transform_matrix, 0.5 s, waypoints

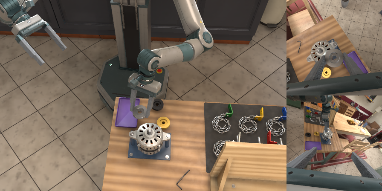R 654 -151 1262, 43 70 -56, 90 -28 34, 128. L 748 226 1063, 36 -10 -93, -29 -96 -1, 64. Camera 1385 386 2215, -53 -12 -84, -18 98 -3
right matrix: -0.078 0.898 0.433 0.654 0.653 -0.282 0.703 -0.151 0.753 0.338 -0.564 1.262; gripper: 0.128
left matrix: 0.886 -0.288 0.364 0.748 -0.271 -0.958 -0.097 0.226 0.376 -0.013 -0.926 1.063; gripper: 0.064

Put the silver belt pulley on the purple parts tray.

right matrix: -0.079 0.897 0.434 0.654 0.653 -0.283 0.702 -0.151 0.753 0.339 -0.564 1.262
left matrix: 0.771 -0.556 0.310 0.674 -0.515 -0.831 -0.209 0.160 0.374 0.001 -0.927 0.965; gripper: 0.054
